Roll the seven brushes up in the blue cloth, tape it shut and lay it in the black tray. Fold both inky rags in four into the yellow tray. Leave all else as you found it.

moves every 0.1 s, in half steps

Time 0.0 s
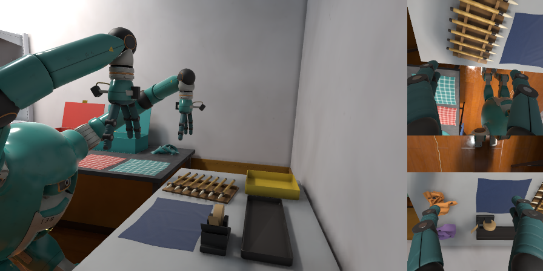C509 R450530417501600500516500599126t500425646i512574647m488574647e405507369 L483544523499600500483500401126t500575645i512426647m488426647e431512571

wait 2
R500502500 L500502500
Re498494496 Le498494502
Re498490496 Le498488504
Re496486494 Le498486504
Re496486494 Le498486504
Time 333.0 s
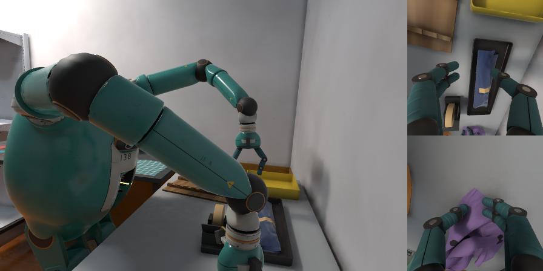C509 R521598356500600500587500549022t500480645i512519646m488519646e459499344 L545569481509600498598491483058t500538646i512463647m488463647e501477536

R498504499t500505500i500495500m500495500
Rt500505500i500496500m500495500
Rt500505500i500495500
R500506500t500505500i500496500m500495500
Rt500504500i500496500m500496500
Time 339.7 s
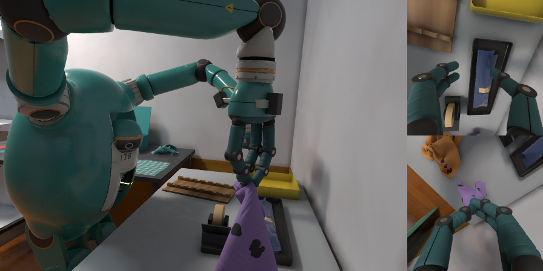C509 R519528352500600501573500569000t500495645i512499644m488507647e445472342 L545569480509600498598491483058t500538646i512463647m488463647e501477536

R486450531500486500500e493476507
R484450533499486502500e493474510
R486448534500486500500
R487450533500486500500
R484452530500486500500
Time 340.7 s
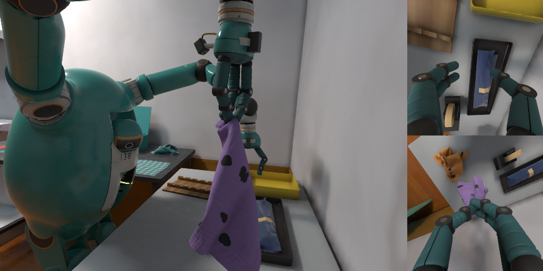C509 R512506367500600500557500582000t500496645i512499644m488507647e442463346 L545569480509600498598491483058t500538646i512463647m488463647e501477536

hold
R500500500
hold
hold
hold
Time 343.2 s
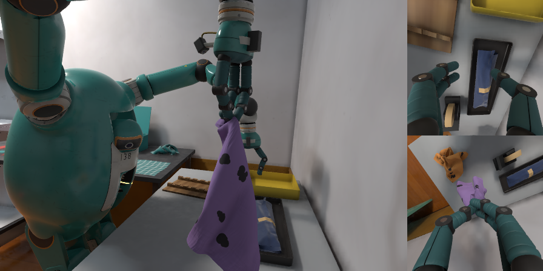C509 R512506367500600500557500582000t500496645i512499644m488507647e442463346 L545569480509600498598491483058t500538646i512463647m488463647e501477536

hold
hold
hold
hold
hold
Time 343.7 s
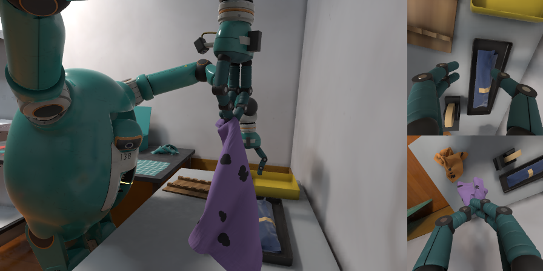C509 R512506367500600500557500582000t500496645i512499644m488507647e442463346 L545569480509600498598491483058t500538646i512463647m488463647e501477536

hold
hold
B496500500
B485500500
B470500500
B459500500
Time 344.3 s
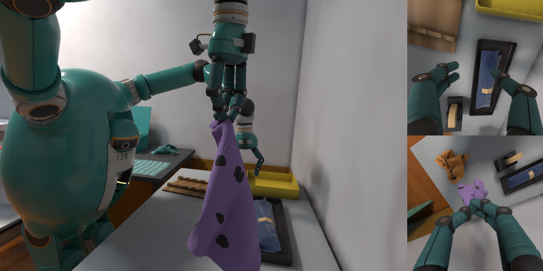C509 R508507367499600500557500582000t500496645i512499644m488507647e436463347 L540570481508600499598492483058t500538646i512463647m488463647e495477537

B458500500
B467500500
B484500500
hold
hold
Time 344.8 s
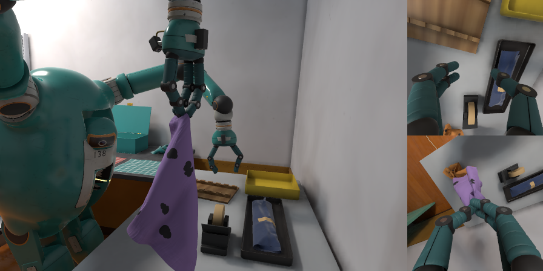C509 R492506370500600500557500582000t500496645i512499644m488507647e422463349 L525569484509600498598491483058t500538646i512463647m488463647e481477539

hold
hold
hold
hold
hold
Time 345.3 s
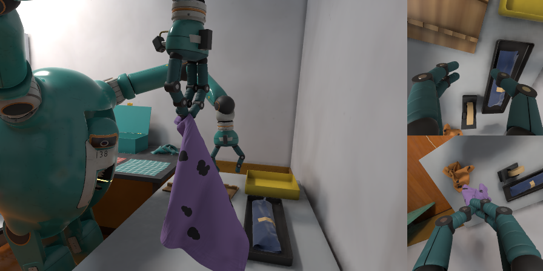C509 R493506370500600500557500582000t500496645i512499644m488507647e423463349 L526569484509600498598491483058t500538646i512463647m488463647e481476539

hold
hold
hold
hold
E510500
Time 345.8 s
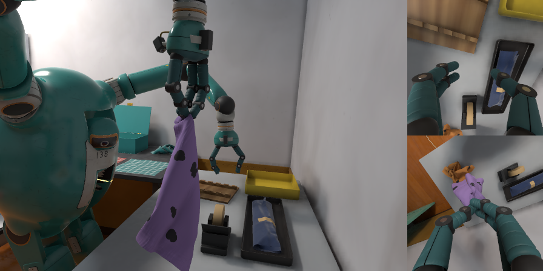C509 R493506370500600500557500582000t500496645i512499644m488507647e423463349 L526569484509600498598491483058t500538646i512463647m488463647e481476539

E535499
E569498
R500500500 E599497
E613497
E608497
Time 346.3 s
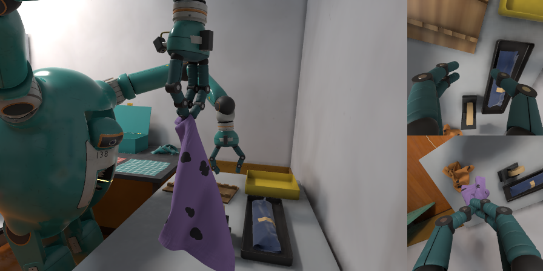C509 R493506370500600500557500582000t500496645i512499644m488507647e423463349 L526569484509600498598491483058t500538646i512463647m488463647e481476539

E583498
hold
hold
hold
hold
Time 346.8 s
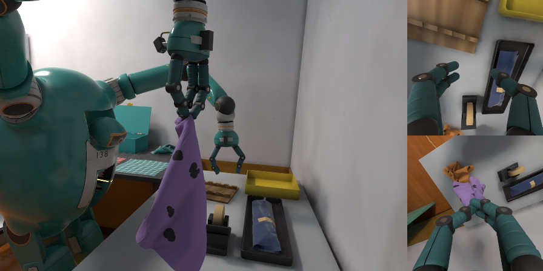C509 R493506370500600500557500582000t500496645i512499644m488507647e423463349 L526569484509600498598491483058t500538646i512463647m488463647e481477539

hold
hold
hold
hold
hold
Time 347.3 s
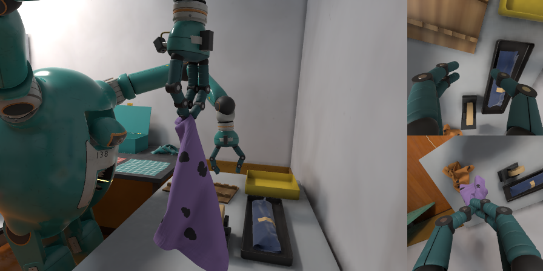C509 R493506370500600500557500582000t500496645i512499644m488507647e423463349 L526569484509600498598491483058t500538646i512463647m488463647e481477539

hold
hold
hold
hold
hold
